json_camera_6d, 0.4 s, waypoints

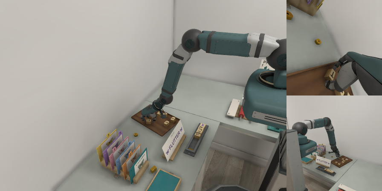R 35 157 1263, 11 68 73, -98 -6 20, 25, tips 16 19 124, 15 74 126, 6 43 74. Camera 847, -6 -84 -54
{"arm": {"position": [0.035, 0.157, 1.263], "rotation": [-0.175, 0.735, -0.655, -0.979, -0.058, 0.198], "gripper": 0.025, "thumb": [0.016, 0.019, 0.124], "index": [0.015, 0.074, 0.126], "middle": [0.006, 0.043, 0.074]}}

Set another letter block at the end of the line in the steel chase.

{"arm": {"position": [0.035, 0.157, 1.262], "rotation": [-0.175, 0.735, -0.655, -0.979, -0.058, 0.197], "gripper": 0.012, "thumb": [0.016, 0.027, 0.124], "index": [0.015, 0.065, 0.126], "middle": [0.006, 0.043, 0.074]}}
